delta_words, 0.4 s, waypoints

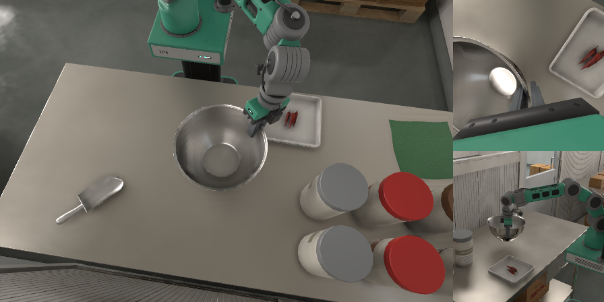R 91 689 353, -16 98 -10, 83 19 53, 14. Camera 836, 1 92 38, 100 -1 0

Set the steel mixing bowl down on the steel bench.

R left 66 down 30 near 70 tipnear 1 ccw 4 tipleft 1 close 14
